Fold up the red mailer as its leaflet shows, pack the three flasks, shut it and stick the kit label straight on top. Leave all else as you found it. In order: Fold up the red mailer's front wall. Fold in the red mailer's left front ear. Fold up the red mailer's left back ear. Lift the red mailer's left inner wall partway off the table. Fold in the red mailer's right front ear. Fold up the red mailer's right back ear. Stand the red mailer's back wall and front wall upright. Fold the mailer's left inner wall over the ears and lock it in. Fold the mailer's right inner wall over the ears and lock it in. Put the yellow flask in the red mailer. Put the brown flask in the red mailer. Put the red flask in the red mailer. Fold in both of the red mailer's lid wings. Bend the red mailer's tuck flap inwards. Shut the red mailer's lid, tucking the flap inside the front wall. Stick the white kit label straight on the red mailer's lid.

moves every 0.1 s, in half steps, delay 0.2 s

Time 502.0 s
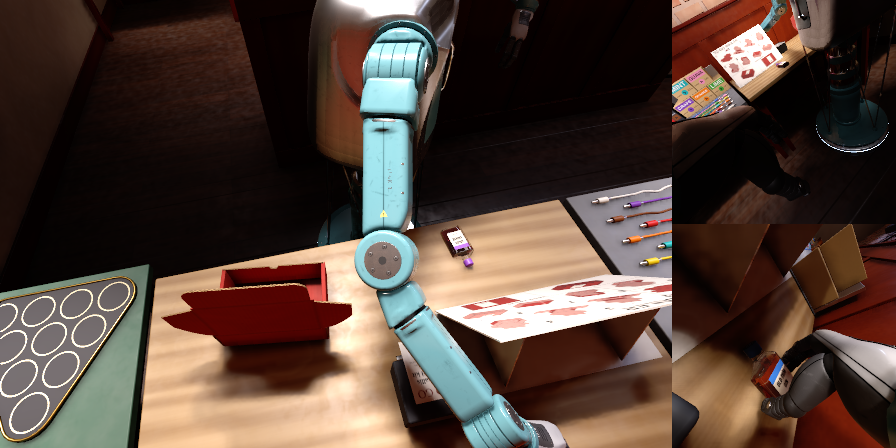C555 R577700257504596473599500513054t515511624i521579626m504581625e515630320 L626676535474597502507500600072t515497625i521410626m504410626e576614568

Rt501518499i500491499m500494499
Rt502523497i500486498m500492498
hold
R500498500t502522496i499484497m500491498
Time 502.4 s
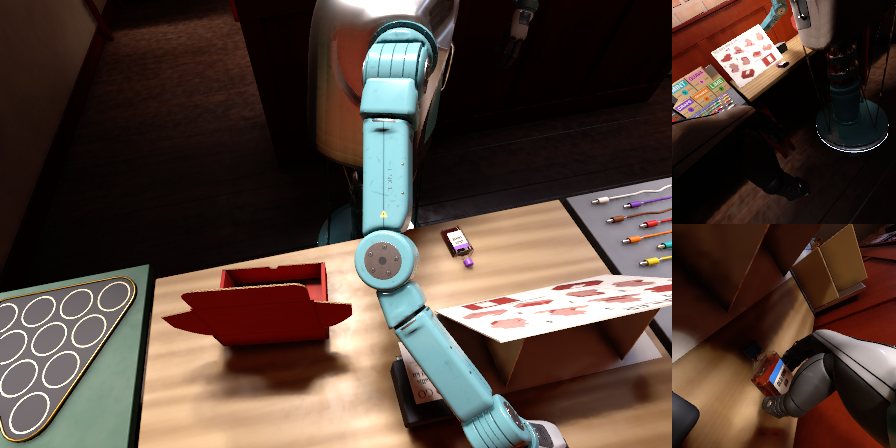C555 R577700257504596473599500513050t515514624i521579625m504579625e515630320 L626676535474597502507500600072t515497625i521410626m504410626e576614568

R500488500
R500472500
R499440498
R500420500e458452481
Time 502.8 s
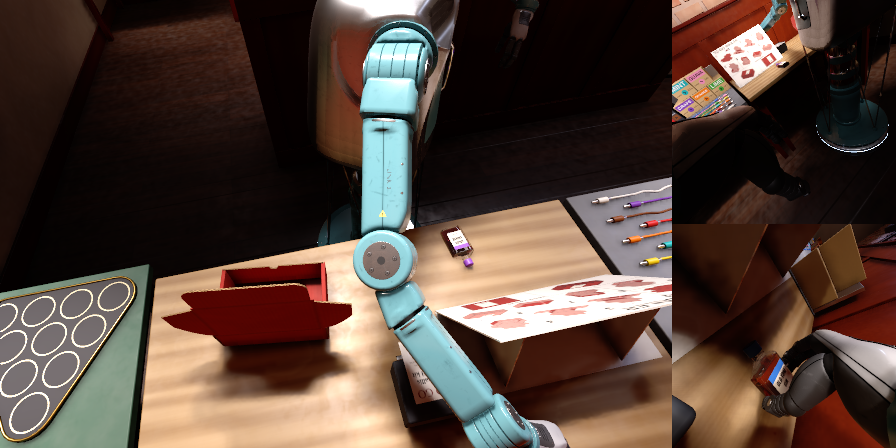C555 R577696257504596473599500513050t515514624i521578625m504579625e513629319 L626676535474597502507500600072t515497625i521410626m504410626e576614568

R501440502e472460484
hold
R500498500
hold
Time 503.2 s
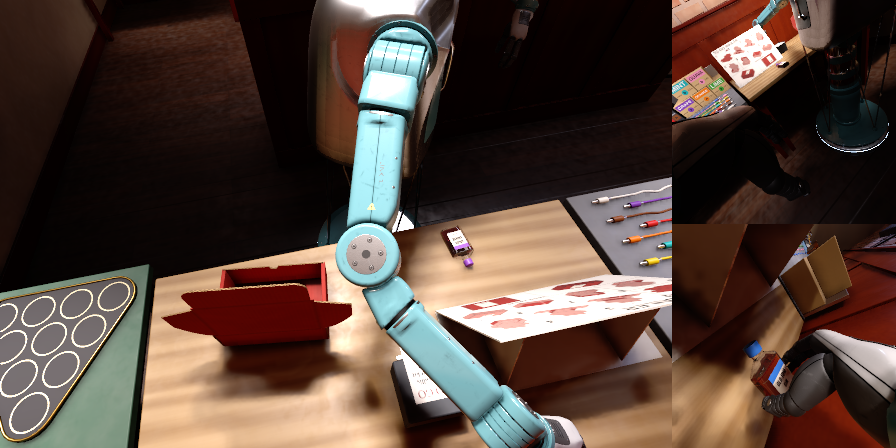C555 R577686257504596473599500513050t515514624i521578625m504579625e507622316 L626676535474597502507500600072t515497625i521410626m504410626e576614568

R496492500
R477460497501500502500t500522496m501492499
R456426496504500502500
R440414501507500503500
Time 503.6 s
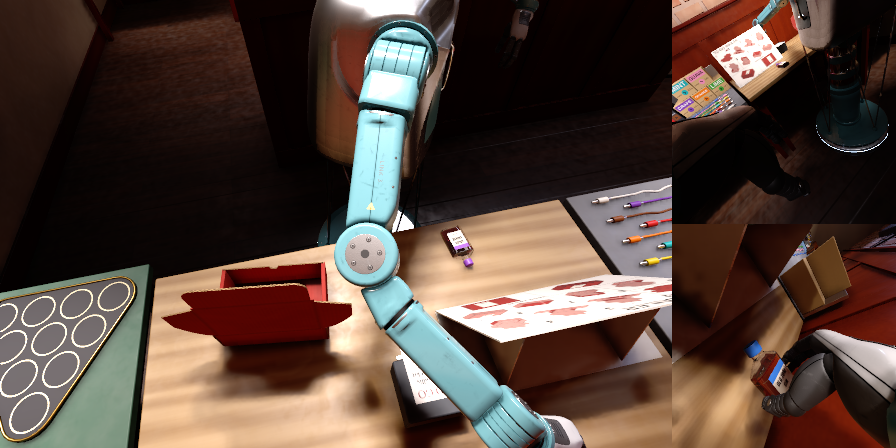C555 R574681256503596473599500513050t515514624i521578625m504579625e505620316 L626676535474597502507500600072t515497625i521410626m504410626e576614568

R433418505507500503500
R429422506508500502500
R425424508508500502500
R425430515508500502500
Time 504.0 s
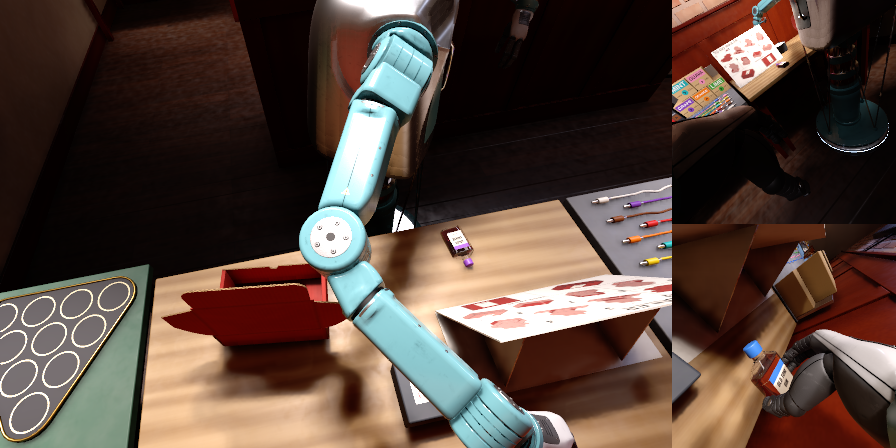C555 R559663257502598478599501513050t514514624i521578625m504579625e493612317 L626676535474597502507500600072t515497625i521410626m504410626e576614568

R423440528508500505500
R422454545509500504500
R422468561509500504500
R421474571509500504500
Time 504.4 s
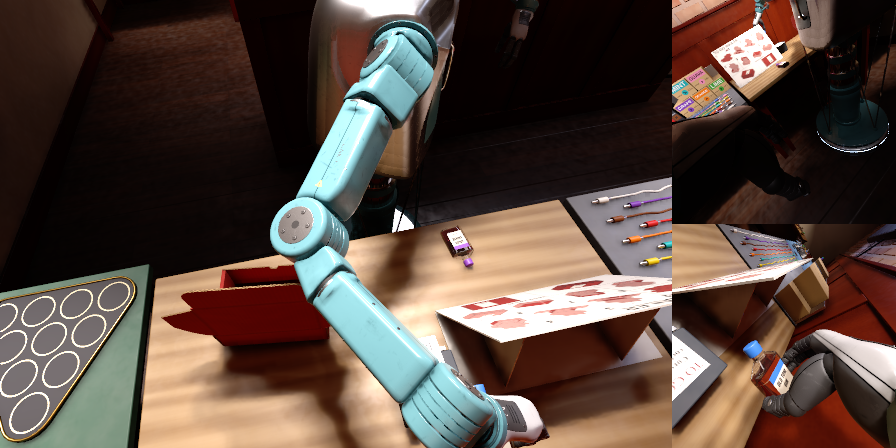C555 R543652265500599483599502513050t514514624i521578625m504579625e483615323 L626676535474597502507500600072t515497625i521410626m504410626e576614568

R426476575512500504500e442514554
R444486585511500503500
R465498596511500503500
R476504603511498503500
